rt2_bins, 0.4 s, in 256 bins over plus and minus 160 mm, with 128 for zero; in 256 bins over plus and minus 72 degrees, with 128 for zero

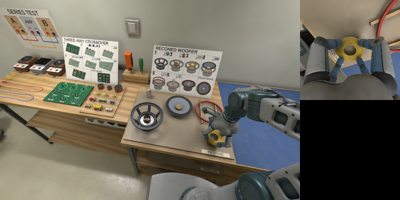R 371 -89 55, 0 0 -100, 36 -93 0, 67, tips 0 -43 157, 43 0 157, 0 44 158, -43 0 157. Base. Camera 18 177 655, 65 12 -75, 18 -98 0

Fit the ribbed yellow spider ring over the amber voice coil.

0 131 159 177 128 128 131 172 128 128 128 128 128 128 128 128 128 128 128 128 128 128 128
